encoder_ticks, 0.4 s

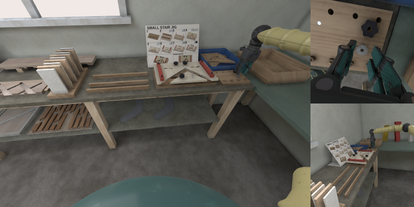R joints 118 51 49 62 113 83 7, 866 -626 52, -1 -1 -100, -7 -100 1, 36. Torso joints 405. Base. Head -2 45. Camera 132 -4 494, 71 -3 -71, -4 -100 0
3389,2632,2606,2748,3338,2991,2124,36,405,0,0,2048,2022,2559

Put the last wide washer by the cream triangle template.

3386,2633,2606,2750,3338,2988,2123,36,405,0,0,2048,2021,2559
